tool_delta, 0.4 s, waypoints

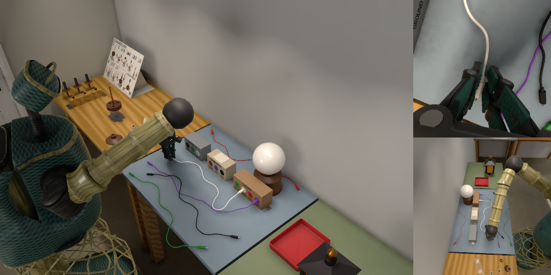R -266 1288 1545, 0 100 0, -64 1 -77, 11. Camera 1335, -3 61 79, 100 6 0

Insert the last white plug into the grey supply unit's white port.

R518497475500500550489
